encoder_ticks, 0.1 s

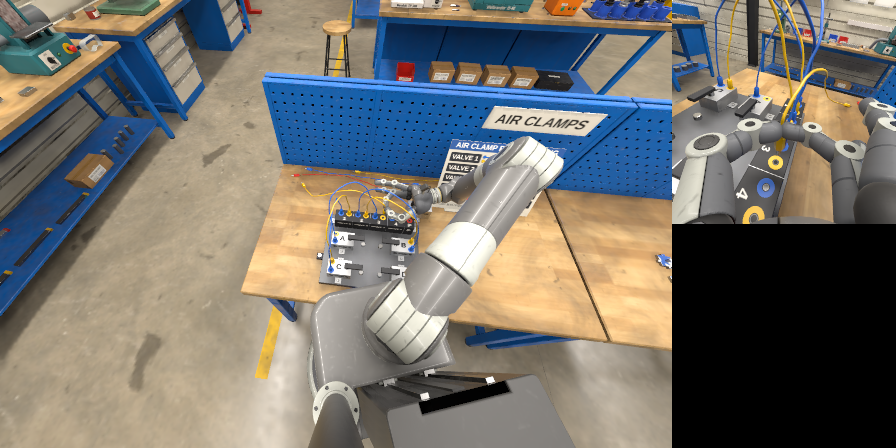R joints 55 68 14 87 2 109 -104, 489 -142 146, 6 98 -21, 99 -4 10, 0, tips 0 -13 159, 30 98 174, 0 5 162, -30 103 173. Torso joints 876. Base. Camera 7 144 889, 51 -10 -85, -19 -98 0
2677,2821,2209,3033,2076,3286,866,0,0,-13,159,30,98,174,0,5,162,-30,103,173,876,0,0,2048

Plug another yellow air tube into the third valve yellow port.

2677,2821,2209,3033,2076,3286,865,0,0,0,150,30,95,176,0,-17,146,-30,101,174,876,0,0,2048
